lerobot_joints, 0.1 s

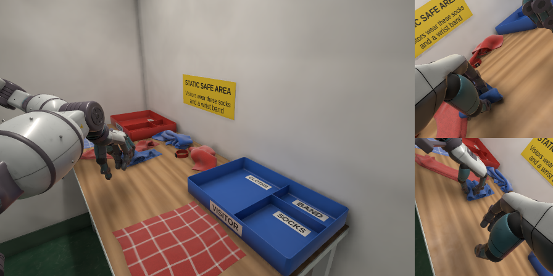R joints 26 48 -42 121 43 -61 11, 513 -136 93, 0 1 -100, 75 66 1, 44, tips 21 26 153, 30 90 155, 6 90 154. L joints 40 44 -70 111 1 -50 63, 599 66 27, 26 -9 -96, -91 31 -27, 13, tips 22 -41 153, 29 -75 154, 5 -74 155. Torso joints 570. Base. Camera 382 -884 477, 54 76 -36, 82 -57 1
{"right_j1.pos": 26.2, "right_j2.pos": 48.4, "right_j3.pos": -41.7, "right_j4.pos": 121.4, "right_j5.pos": 43.1, "right_j6.pos": -61.2, "right_j7.pos": 10.6, "right_grip.pos": 37, "right_thumb_x.pos": 21.4, "right_thumb_y.pos": 25.7, "right_thumb_z.pos": 153.3, "right_index_x.pos": 29.8, "right_index_y.pos": 90.1, "right_index_z.pos": 154.8, "right_middle_x.pos": 5.9, "right_middle_y.pos": 90.3, "right_middle_z.pos": 154.3, "left_j1.pos": 40.4, "left_j2.pos": 43.6, "left_j3.pos": -69.9, "left_j4.pos": 110.9, "left_j5.pos": 0.9, "left_j6.pos": -50.1, "left_j7.pos": 62.9, "left_grip.pos": 11, "left_thumb_x.pos": 21.8, "left_thumb_y.pos": -41.5, "left_thumb_z.pos": 153.4, "left_index_x.pos": 29.4, "left_index_y.pos": -74.7, "left_index_z.pos": 154.5, "left_middle_x.pos": 5.5, "left_middle_y.pos": -74.1, "left_middle_z.pos": 154.9, "t1.pos": 569.7, "forward.pos": 0.0, "left.pos": 0.0, "turn_left.pos": 0.0}

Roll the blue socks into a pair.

{"right_j1.pos": 26.3, "right_j2.pos": 48.4, "right_j3.pos": -41.7, "right_j4.pos": 121.4, "right_j5.pos": 43.1, "right_j6.pos": -61.3, "right_j7.pos": 10.6, "right_grip.pos": 37, "right_thumb_x.pos": 21.5, "right_thumb_y.pos": 25.3, "right_thumb_z.pos": 153.3, "right_index_x.pos": 30.1, "right_index_y.pos": 90.4, "right_index_z.pos": 154.3, "right_middle_x.pos": 5.9, "right_middle_y.pos": 90.3, "right_middle_z.pos": 154.3, "left_j1.pos": 40.4, "left_j2.pos": 43.4, "left_j3.pos": -69.9, "left_j4.pos": 110.6, "left_j5.pos": 1.2, "left_j6.pos": -50.0, "left_j7.pos": 62.9, "left_grip.pos": 5, "left_thumb_x.pos": 21.7, "left_thumb_y.pos": -46.5, "left_thumb_z.pos": 153.4, "left_index_x.pos": 29.4, "left_index_y.pos": -70.3, "left_index_z.pos": 154.5, "left_middle_x.pos": 5.5, "left_middle_y.pos": -74.8, "left_middle_z.pos": 154.1, "t1.pos": 569.4, "forward.pos": -0.2, "left.pos": -0.1, "turn_left.pos": 0.0}
